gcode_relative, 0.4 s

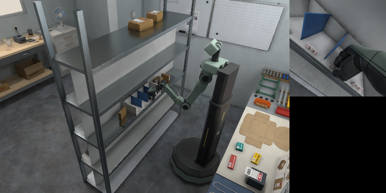R 569 225 35, 1 -4 -100, 96 27 0, 17, tips 19 38 149, 31 74 150, 8 74 150, -14 48 78. Base. Camera -730 1636 1440, 57 -57 -58, -70 -71 1

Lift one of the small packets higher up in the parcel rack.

G91 G1 X-0.8 Y-0.3 Z13.3 A0.0 B0.0 C0.0 S17.6
M100 (ring) 0.0 0.6 1.0
